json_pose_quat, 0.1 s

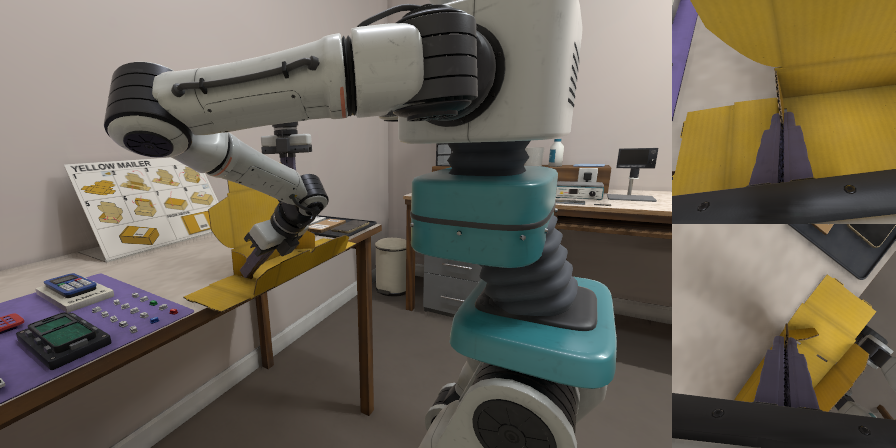R 570 -83 154, 0 -1 -100, -89 -46 1, 2. L 501 143 24, 71 4 -70, 5 -100 0, 2. Base. Camera -99 615 300, 58 -78 -23, -81 -59 -4
{"right": {"position": [0.570, -0.083, 0.154], "rotation": [0.003, 0.854, -0.521, 0.001], "gripper": 0.002}, "left": {"position": [0.501, 0.143, 0.024], "rotation": [0.009, -0.921, -0.025, -0.388], "gripper": 0.002}, "base": [0.000, 0.000, 0.000]}

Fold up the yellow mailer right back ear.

{"right": {"position": [0.572, -0.084, 0.153], "rotation": [0.001, 0.854, -0.521, -0.003], "gripper": 0.042}, "left": {"position": [0.500, 0.144, 0.009], "rotation": [0.009, -0.927, -0.023, -0.375], "gripper": 0.000}, "base": [0.000, 0.000, 0.001]}
